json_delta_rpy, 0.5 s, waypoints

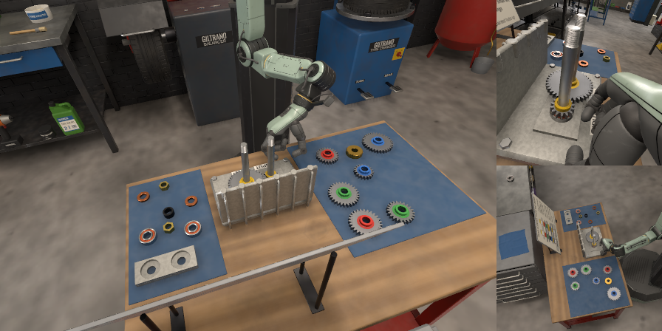R 451 174 62, 38 15 -91, 36 -93 -1, 25, tips 22 26 129, 23 87 131, 8 53 88, -14 49 77. Base. Camera 1082 242 666, -68 -20 -70, -23 97 -6

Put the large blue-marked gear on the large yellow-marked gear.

{"arm": {"position": {"x": -110.8, "y": 154.2, "z": -4.6}, "rotation": {"roll": 0.5, "pitch": 0.2, "yaw": 21.6}, "thumb": {"thumb_x": 0.1, "thumb_y": 0.3, "thumb_z": 0.0}, "index": {"index_x": -0.2, "index_y": 0.5, "index_z": -0.6}, "middle": {"middle_x": 0.0, "middle_y": -0.4, "middle_z": 1.4}, "ring": {"ring_x": 0.0, "ring_y": -1.2, "ring_z": 2.1}}}
